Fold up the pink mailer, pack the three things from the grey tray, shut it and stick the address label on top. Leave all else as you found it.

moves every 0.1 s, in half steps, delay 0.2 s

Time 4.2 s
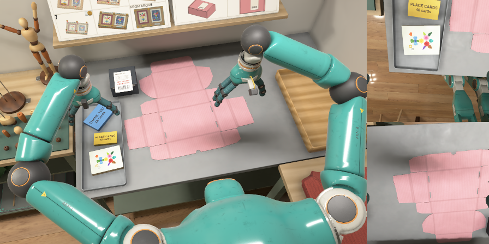C559 R545692391499600501402500481126t500425646i512574647m488574647e612664375 L428714388500600500598499519126t500575645i512426647m488426647e408677318

hold
hold
hold
hold
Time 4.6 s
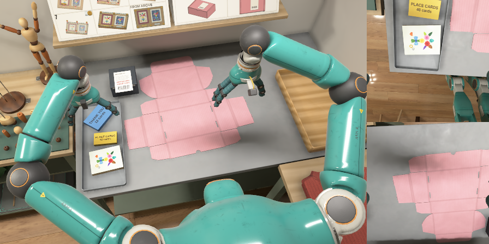C559 R545692391499600501402500481126t500425646i512574647m488574647e612664375 L428714388501600501598499519126t500575645i512426647m488426647e408677318

hold
R500500500 L500500500 E502510
E506529
E509546
E509545
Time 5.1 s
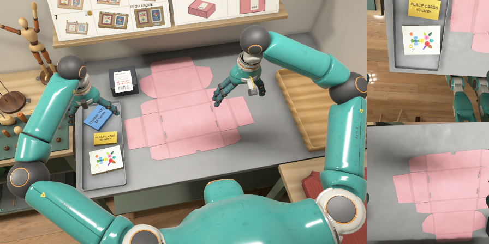C559 R545692391499600501402500481126t500425646i512574647m488574647e612664375 L428714388501600501598499519126t500575645i512426647m488426647e408677318

hold
hold
hold
hold
